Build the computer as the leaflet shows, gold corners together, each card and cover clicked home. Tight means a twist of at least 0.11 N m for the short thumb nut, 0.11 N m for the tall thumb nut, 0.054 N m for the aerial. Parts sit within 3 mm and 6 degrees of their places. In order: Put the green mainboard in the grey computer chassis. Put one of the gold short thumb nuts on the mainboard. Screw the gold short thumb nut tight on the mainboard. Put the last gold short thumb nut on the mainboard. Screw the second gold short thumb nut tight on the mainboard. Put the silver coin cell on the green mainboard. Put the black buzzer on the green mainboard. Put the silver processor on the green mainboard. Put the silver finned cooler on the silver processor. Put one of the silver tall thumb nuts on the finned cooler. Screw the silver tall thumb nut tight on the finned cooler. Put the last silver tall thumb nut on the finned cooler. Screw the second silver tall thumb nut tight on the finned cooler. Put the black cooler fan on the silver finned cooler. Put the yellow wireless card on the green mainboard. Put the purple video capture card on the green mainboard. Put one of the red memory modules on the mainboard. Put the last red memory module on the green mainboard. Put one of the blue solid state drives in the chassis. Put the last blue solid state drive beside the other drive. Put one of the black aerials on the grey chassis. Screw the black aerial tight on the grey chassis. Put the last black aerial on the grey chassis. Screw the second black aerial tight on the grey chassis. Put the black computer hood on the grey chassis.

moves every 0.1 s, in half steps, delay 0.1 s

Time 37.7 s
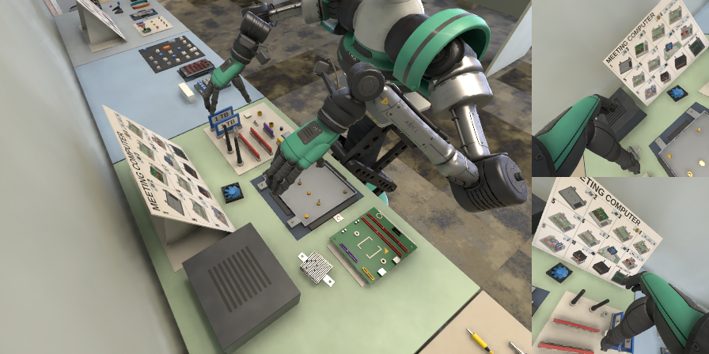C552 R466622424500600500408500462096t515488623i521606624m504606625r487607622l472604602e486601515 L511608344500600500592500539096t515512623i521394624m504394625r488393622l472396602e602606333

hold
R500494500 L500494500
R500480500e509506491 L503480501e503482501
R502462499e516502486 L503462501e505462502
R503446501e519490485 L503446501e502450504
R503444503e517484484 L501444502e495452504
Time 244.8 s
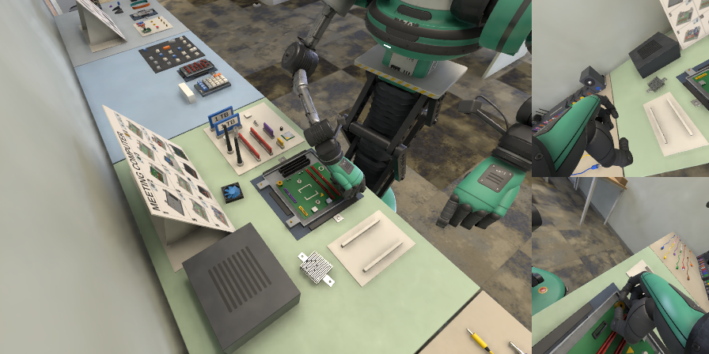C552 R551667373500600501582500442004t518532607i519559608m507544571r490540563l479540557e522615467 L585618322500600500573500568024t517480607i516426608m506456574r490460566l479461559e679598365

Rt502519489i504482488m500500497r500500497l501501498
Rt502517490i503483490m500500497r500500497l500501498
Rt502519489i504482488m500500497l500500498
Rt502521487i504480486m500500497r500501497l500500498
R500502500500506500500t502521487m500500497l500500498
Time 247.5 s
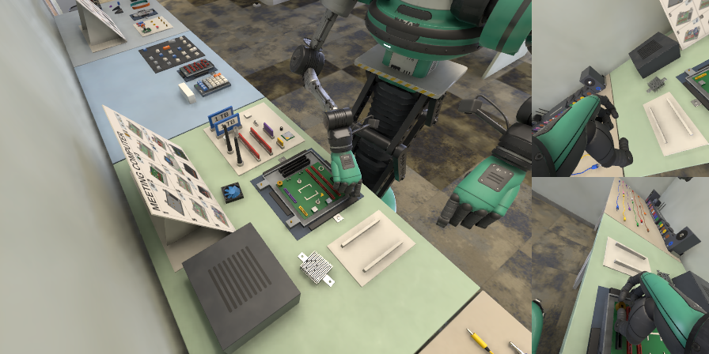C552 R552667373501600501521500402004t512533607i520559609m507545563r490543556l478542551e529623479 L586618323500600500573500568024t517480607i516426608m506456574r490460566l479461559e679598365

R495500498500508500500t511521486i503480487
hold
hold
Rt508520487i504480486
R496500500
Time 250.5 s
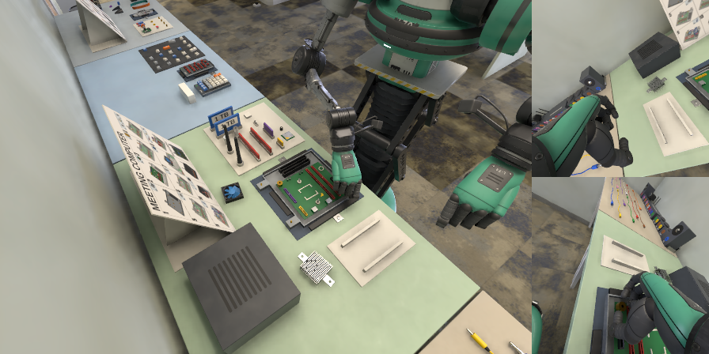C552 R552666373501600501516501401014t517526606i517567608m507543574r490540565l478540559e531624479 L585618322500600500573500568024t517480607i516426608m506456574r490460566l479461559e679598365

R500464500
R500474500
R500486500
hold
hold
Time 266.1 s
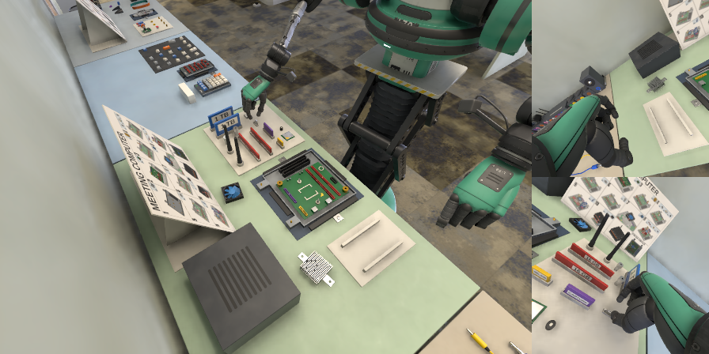C552 R481659455492599494417490445008t515530624i515564625m506544574r490540566l479539560e535595550 L585618322500600500573500568024t517480607i516426608m506456574r490460566l479461559e679598365

R500532500
R500536500
R500530500
R500518500
hold
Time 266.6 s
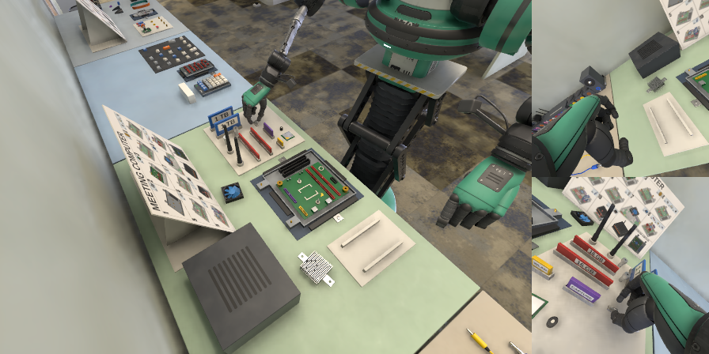C552 R480665455491600495417490445008t515530624i515564625m506544574r490540566l479539560e536598548 L585618322500600500573500568024t517480607i516426608m506456574r490460566l479461559e679598365

hold
hold
Rt500504500i500495500
hold
Rt500504500i500495500
Rt500504500i501495500
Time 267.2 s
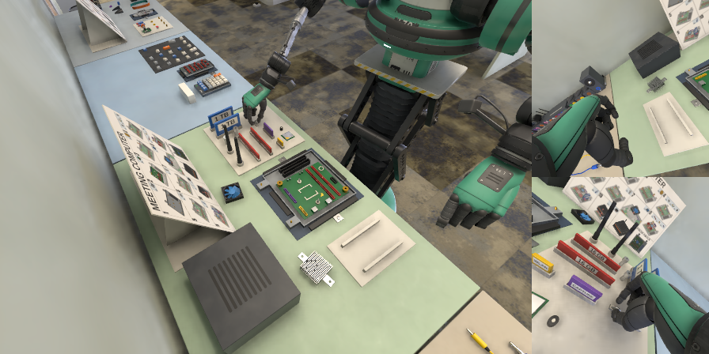C552 R481666455491600495417490445003t515534624i516560625m506544574r490540566l479539560e537598548 L585618322500600500573500568024t517480607i516426608m506456574r490460566l479461559e679598365

Rt500504500i501495500
Rt500504500i501495500
Rt500504500i500495500
Rt500504500
Rt501503499i501496498
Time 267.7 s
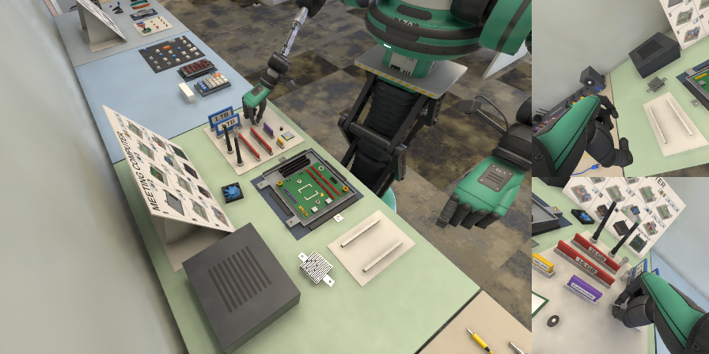C552 R481666455491600495417490445000t515538625i516554626m506544574r490540566l479539560e537598548 L585618322500600500573500568024t517480607i516426608m506456574r490460566l479461559e679598365

Rt501510496i502490495m500500498r500501498l500500498
Rt502516493i503484493m500500497r500500497
Rt502517493m500500497r500500497l500500497
Rm500500497r500500497
Rm500500497r500500497l501500498
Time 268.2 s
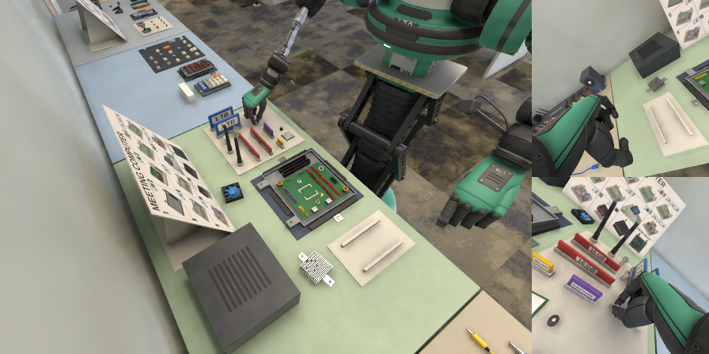C552 R481666455491600495417490445000t515539624i517552625m506544571r490540563l479540557e537598548 L585618322500600500573500568024t517480607i516426608m506456574r490460566l479461559e679598365

Rm500500497r500500497l501501498
Rm500500497r500500497l501501498
Rm500500497l500500498
R500488500m500500497r500501497l500500498
R500468500
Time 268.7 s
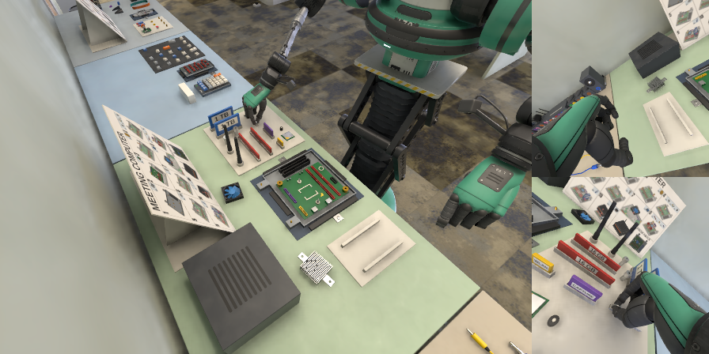C552 R481666455492600495417490445000t515539624i517552625m506544566r491540559l479540554e537598548 L585618322500600500573500568024t517480607i516426608m506456574r490460566l479461559e679598365

R506448493m500501498l500501498e484474509
R516434482
R533438463t502515494m500501498r499501499
R551460444
R564480429
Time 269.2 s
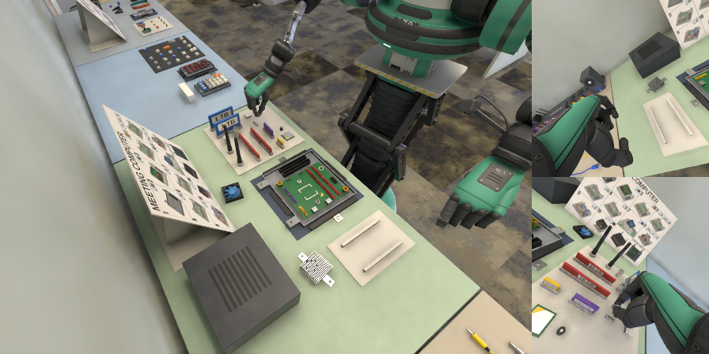C552 R485652450491599495417490445000t515539624i517552625m506545563r490541557l479541552e534595548 L585618323500600500573500568024t517480607i516426608m506456574r490460566l479461559e679597365

R568492423r500502499l500501499
R570496422e501574431
R572498421499500498500e509574423
R572498421e517572417
R571496419e524564412
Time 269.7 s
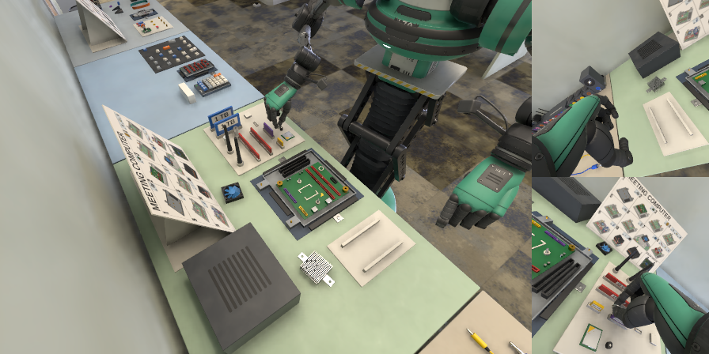C552 R503651430492600495417491445000t515539624i517552625m506545563r490543556l478542551e534612533 L585618322500600500573500568024t517480607i516426608m506456574r490460566l479461559e679598365

R572498421e526556409
R570498422e529548410
R570498422501502497500e531540409
R570498422e531532409
R571498424
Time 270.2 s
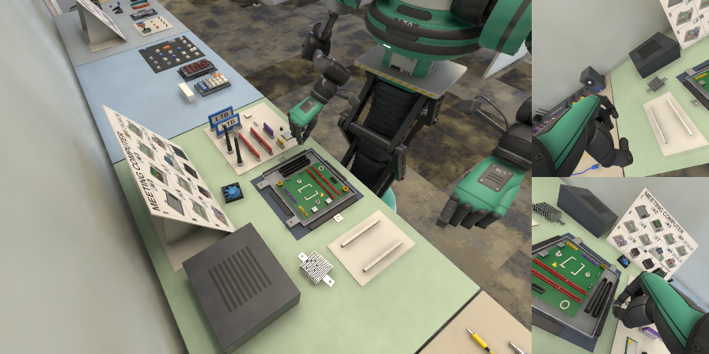C552 R522650409493600496416492446000t515539624i517552625m506545563r490543556l478542551e541627510 L585618322500600500573500568024t517480607i516426608m506456574r490460566l479461559e679598365

R571498424
R569498424
R567498425
R557506437
R541518455
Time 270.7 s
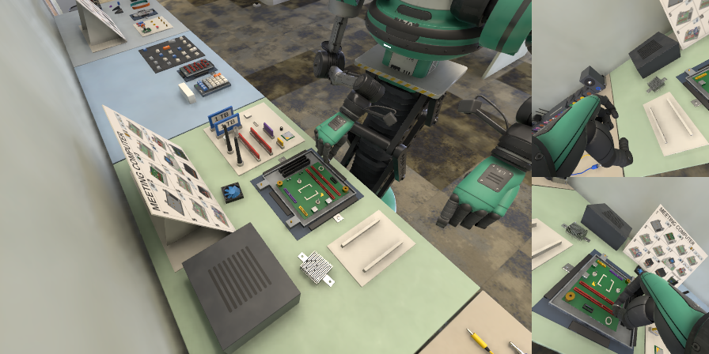C552 R540650389493600496416492446000t515539624i517552625m506545563r490543556l478542551e550631487 L585618322500600500573500568024t517480607i516426608m506456574r490460566l479461559e679597365

R524530476
R508536490e499500498
R504530498
hold
hold
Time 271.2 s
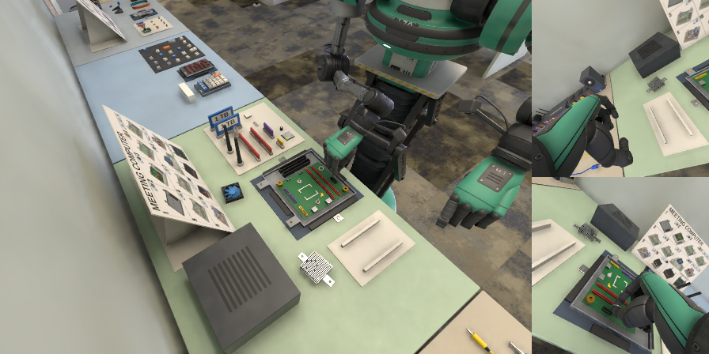C552 R544657384493600496416492446000t515539624i517552625m506545563r490543556l478542551e553631482 L585618322500600500573500568024t517480607i516426608m506456574r490460566l479461559e679598365

hold
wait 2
R498502501
R499506498
R499510498
R500510500
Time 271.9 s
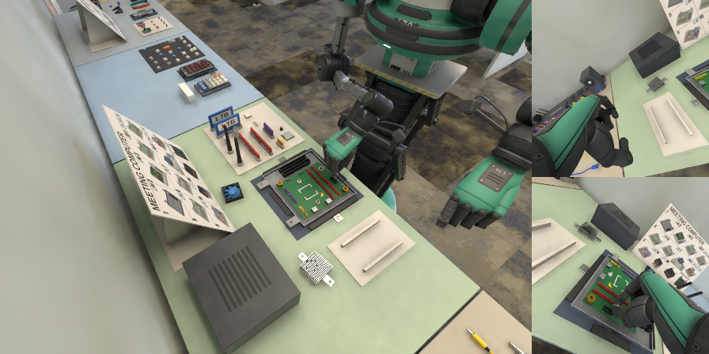C552 R544658384493600496416492446000t515539624i517552625m506545563r490543556l478542551e553631482 L585618322500600500573500568024t517480607i516426608m506456574r490460566l479461559e679598365

R500510500
R500510500
R500512500
R500512500
R500510500
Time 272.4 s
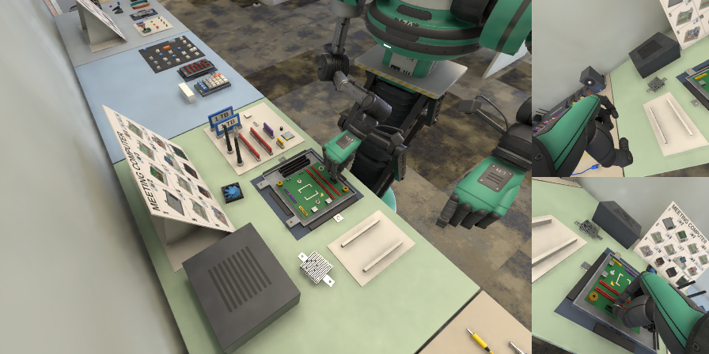C552 R544661384493600496416492446000t515539624i517552625m506545563r490543556l478542551e553631482 L585618322500600500573500568024t517480607i516426608m506456574r490460566l479461559e679598365

R500510500
R500510500
R500510500
R501508502
R501506502
